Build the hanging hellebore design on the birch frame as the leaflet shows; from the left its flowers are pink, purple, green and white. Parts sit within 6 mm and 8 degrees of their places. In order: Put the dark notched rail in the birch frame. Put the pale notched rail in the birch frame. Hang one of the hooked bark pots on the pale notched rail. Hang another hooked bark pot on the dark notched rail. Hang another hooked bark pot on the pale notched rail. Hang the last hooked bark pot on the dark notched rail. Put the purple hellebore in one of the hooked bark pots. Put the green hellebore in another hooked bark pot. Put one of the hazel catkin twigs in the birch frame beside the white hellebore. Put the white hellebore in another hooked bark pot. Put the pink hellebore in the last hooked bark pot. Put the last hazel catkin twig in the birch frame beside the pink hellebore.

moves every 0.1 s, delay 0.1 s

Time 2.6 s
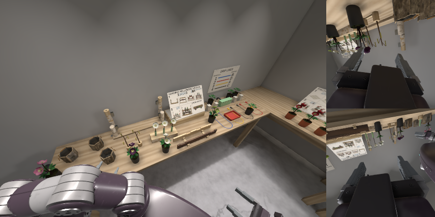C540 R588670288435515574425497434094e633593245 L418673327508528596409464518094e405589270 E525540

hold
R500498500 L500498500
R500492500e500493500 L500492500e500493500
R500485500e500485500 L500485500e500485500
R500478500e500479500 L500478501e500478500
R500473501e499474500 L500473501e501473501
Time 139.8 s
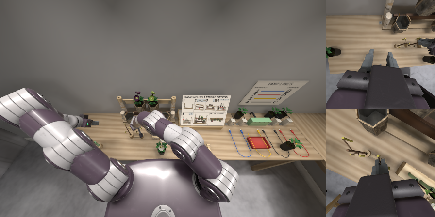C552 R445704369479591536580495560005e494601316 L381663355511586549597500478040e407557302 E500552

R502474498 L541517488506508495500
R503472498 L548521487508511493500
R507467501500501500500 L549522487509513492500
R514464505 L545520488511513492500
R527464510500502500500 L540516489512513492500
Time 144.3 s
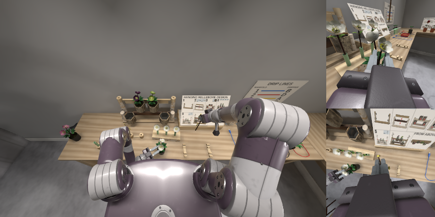C552 R566649355487586549596499527005e556547284 L496711327585500553552519417022e440650325 E500552

L504499501
L506499503500499500500
L505499502
hold
hold
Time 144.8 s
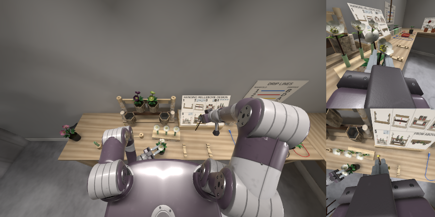C552 R566649355487586549596499527005e556547284 L498711328584500554553519417022e443650326 E500552

hold
L500500499500500500478
hold
L500499499
hold
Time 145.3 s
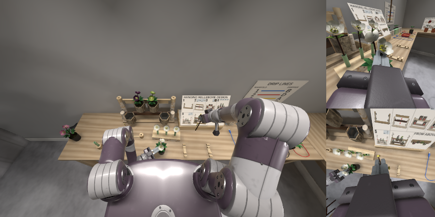C552 R566649355488586549596499527005e556547284 L498711329584500554553520418005e444650326 E500552

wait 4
L499500499
hold
hold
hold
L500489500
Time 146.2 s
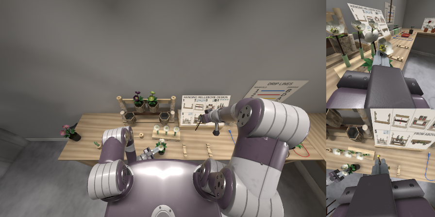C552 R566649355487586549596499527005e556547284 L498711328584499554553519417004e443650326 E500552

L500478500
L500466500
L500457499
L499449500502501499500
L499446502
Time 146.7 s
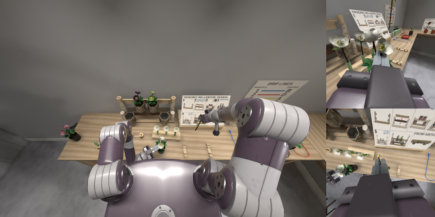C552 R566649355487586549596499527005e556547284 L498699328584501554553519417004e443639330 E500552

L499445504
L500444505
L500443507502501499500e500449511
L500445510
L499446515503501498500
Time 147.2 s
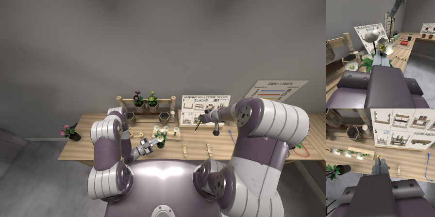C552 R566650355487586549596499527005e556547284 L498671331584501554552521417004e441614336 E500552

L499448519503501498500
L499451526503501499500
L499457533503501499500
L499468541503501499500
L499480548
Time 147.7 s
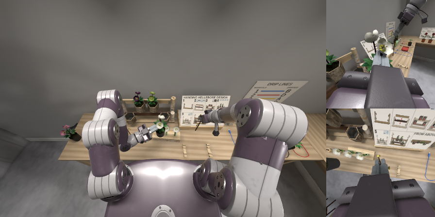C552 R566650355488586549596499527005e556548284 L497646343585499552551523417004e444583335 E500552

L501493552502500500500
L503503553502500500500
L506514550502500500500
L508523547
L509530542501499501500
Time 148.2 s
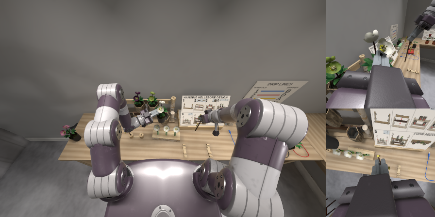C552 R566650355488586549596499526005e556548284 L499644370587496550549525417004e448578336 E500552

R500499498 L510534537501499501500
L509536532
L508535528
L505528522500499500500
L502520515
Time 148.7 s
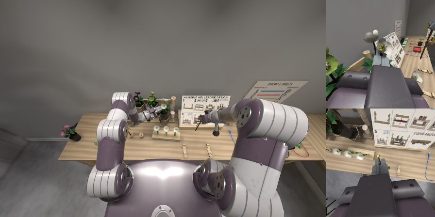C552 R566650354488586549596499526005e556548284 L504661389587495549549527417004e453597343 E500552

L500511507
hold
hold
hold
L500507499501499500500
